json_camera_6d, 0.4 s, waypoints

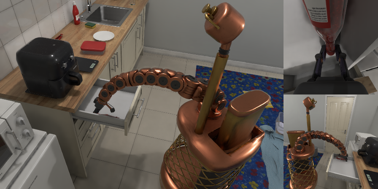R -323 135 1521, -47 70 55, -31 45 -84, 27. Camera 1150, 4 -75 -67
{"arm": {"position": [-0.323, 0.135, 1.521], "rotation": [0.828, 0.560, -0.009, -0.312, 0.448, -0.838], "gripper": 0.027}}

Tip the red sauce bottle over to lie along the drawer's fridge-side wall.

{"arm": {"position": [-0.323, 0.133, 1.522], "rotation": [0.827, 0.562, -0.002, -0.310, 0.454, -0.836], "gripper": 0.037}}
